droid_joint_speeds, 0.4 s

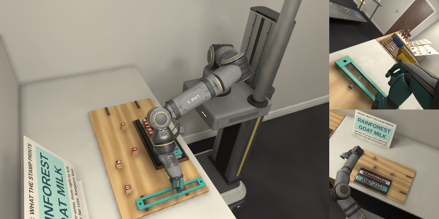R joints -71 67 -63 75 -81 -72 84, 454 389 73, 0 0 -100, 0 100 0, 28, tips 13 12 91, 13 67 91, 5 36 62. Torso joints 581. Base. Camera 695 795 754, -34 -70 -63, -92 40 5

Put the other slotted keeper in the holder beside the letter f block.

[0.06, 0.11, 0.08, -0.08, 0.05, 0.07, -0.03, 0.66, 0.000, 0.000, 0.000, 0.000, 0.000, 0.000, 0.000, 0.000, 0.000, 0.000, 0.000, 0.000, 0.000]
